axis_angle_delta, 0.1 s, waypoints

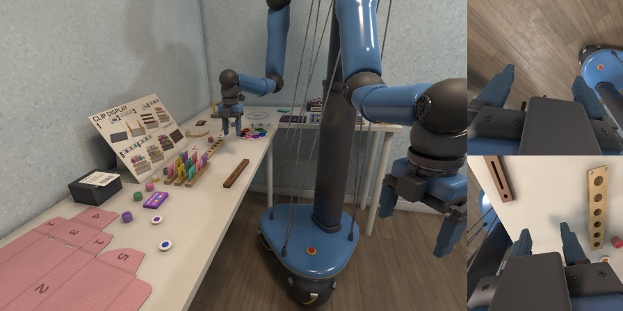R 397 -50 117, 0 -1 -100, 73 -68 1, 47. L 307 677 146, 0 0 -100, 0 -100 0, 94. Base. Camera 704 894 473, -28 -86 -43, -94 34 -7

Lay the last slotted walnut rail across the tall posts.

right position: 1.6 5.3 -0.1; rotation: 0.57 0.11 -0.81 1.0; gripper: 5.0
left position: 0.0 0.0 0.1
base: 0.0 0.0 0.0
